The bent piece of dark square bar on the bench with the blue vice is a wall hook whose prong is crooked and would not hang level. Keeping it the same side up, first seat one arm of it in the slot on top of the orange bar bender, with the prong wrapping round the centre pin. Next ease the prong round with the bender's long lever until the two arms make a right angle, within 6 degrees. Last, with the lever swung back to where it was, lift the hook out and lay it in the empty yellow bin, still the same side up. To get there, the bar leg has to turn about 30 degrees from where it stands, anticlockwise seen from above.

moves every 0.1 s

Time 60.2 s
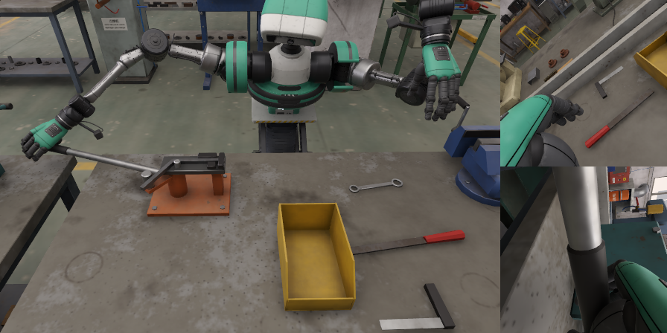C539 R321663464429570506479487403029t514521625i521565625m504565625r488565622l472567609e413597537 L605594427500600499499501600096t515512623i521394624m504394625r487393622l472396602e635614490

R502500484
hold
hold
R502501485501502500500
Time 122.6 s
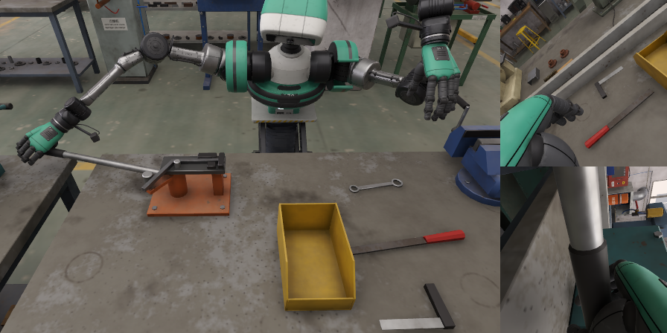C539 R320664459429571504480486403023t516527624i521565625m504564625r488565622l472567609e415597530 L605594427500600499499501600096t515512623i521394624m504394625r487393622l472396602e635614490

hold
hold
hold
hold
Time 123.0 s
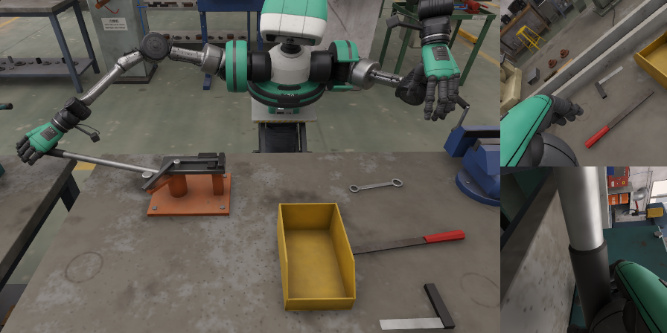C539 R320664459429571504480486403023t516527624i521565625m504564625r488565622l472567609e415597530 L605594427500600499499501600096t515512623i521394624m504394625r487393622l472396602e635614490

hold
hold
Rt502527493
hold
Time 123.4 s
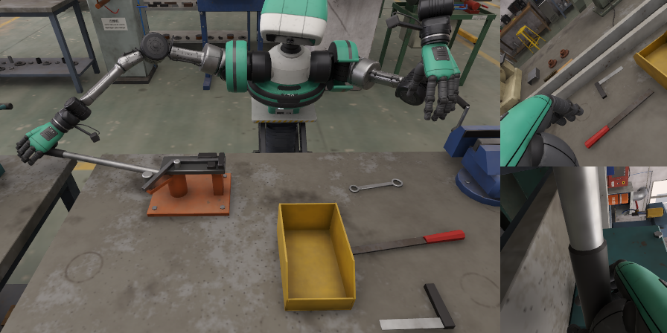C539 R320664459429571504480486403023t516527624i521565625m504564625r488565622l472567609e415597530 L605594427500600499499501600096t515512623i521394624m504394625r487393622l472396602e635614490

hold
R503499483
hold
hold
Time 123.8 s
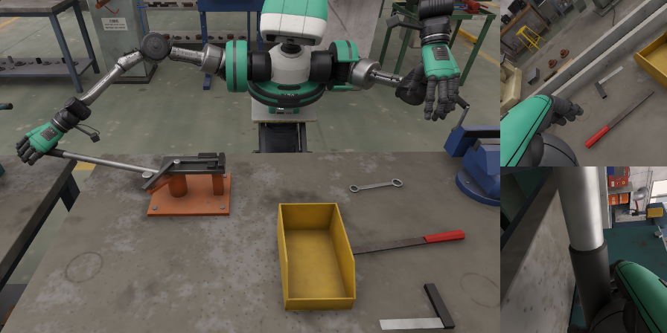C539 R320664459429571504480486403023t515527624i521565625m504564625r488565622l472567609e415597529 L605594427500600499499501600096t515512623i521394624m504394625r487393622l472396602e635614490

hold
hold
hold
R503499483502503501500
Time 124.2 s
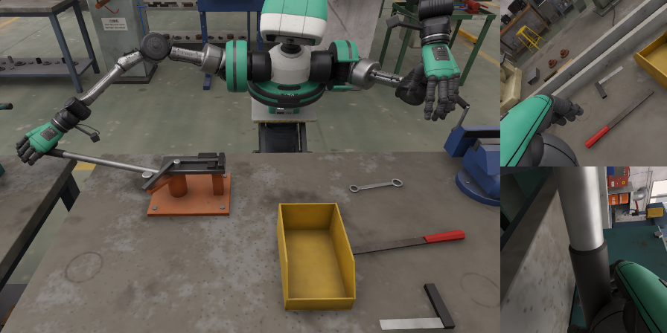C539 R320664459429571504480486403023t515527624i521565625m504564625r488565622l472567609e415597529 L605594427500600499499501600096t515512623i521394624m504394625r487393622l472396602e635614490

hold
hold
hold
hold
